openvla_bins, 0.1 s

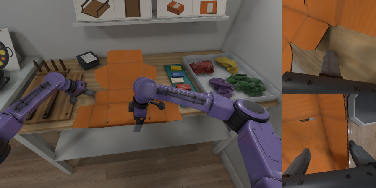R -23 124 636, -17 70 69, 9 71 -70, 94. L -280 -2 780, 54 26 80, -82 38 43, 0. Base. Head -7 46. Camera 1404, 0 -70 -72

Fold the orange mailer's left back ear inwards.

128 131 131 128 128 128 255 128 128 128 128 128 128 0 128 128 128 128 128
